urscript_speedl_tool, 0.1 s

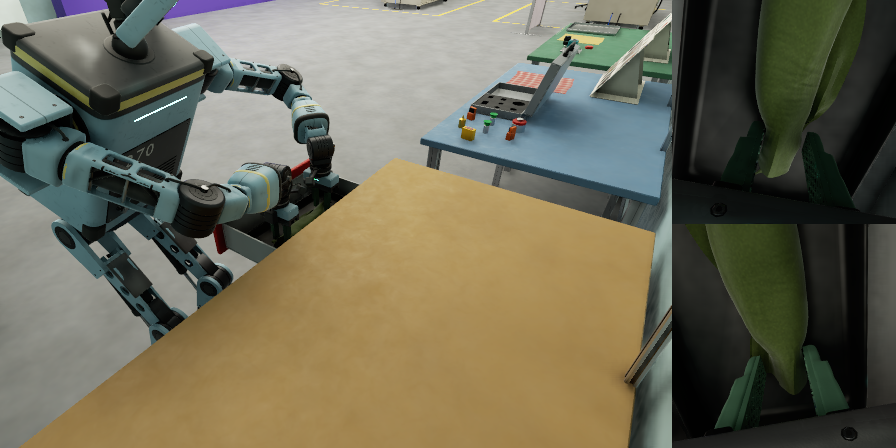R -168 756 993, 0 100 0, 82 0 -57, 34. L -52 754 1172, 0 100 0, -82 0 57, 34. Base. Camera 1438, 0 58 81, 100 1 0

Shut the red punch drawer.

speedl(in_tool([0.000, 0.002, -0.159, 0.00, 0.00, 0.00]), a=5) # right
rq_move(176) # right
speedl(in_tool([-0.003, -0.003, -0.160, 0.00, 0.00, 0.00]), a=5) # left
rq_move(176) # left
set_base([0.000, 0.000, 0.00])
